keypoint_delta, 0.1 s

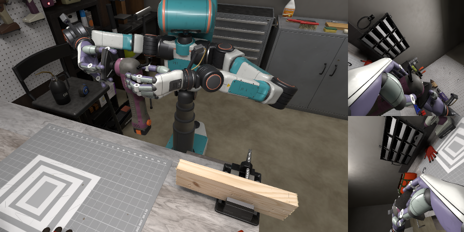R -195 257 559, 90 -19 -40, -24 54 -80, 27, tips 6 17 127, 24 81 124, 6 37 104, -24 93 120, -34 110 93. L -106 282 530, -92 -8 39, 39 0 92, 51, tips 14 -15 122, 20 -81 123, 3 -82 123, -13 -82 120, -29 -77 107. Camera 634, 1 64 76, 100 -1 0

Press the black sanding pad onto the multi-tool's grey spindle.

R508499499497508488504491512t497518497i499498500m500500500r504484501l502499501 L499498502494499487505498514t505464486i500523497m500516496r501506500l501502500
